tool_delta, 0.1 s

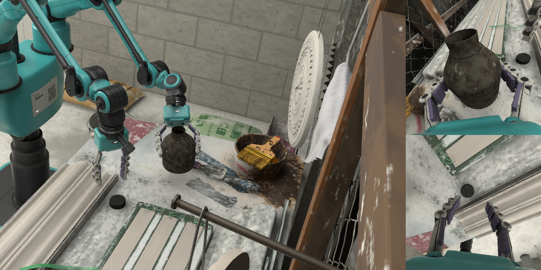R -160 877 1063, 0 100 0, -86 0 -51, 64. L 28 860 1184, 13 43 -89, -99 10 -10, 98. Camera 994, 7 55 83, 99 -12 0

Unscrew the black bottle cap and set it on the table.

R502522463499500505500 L493444460512489508490
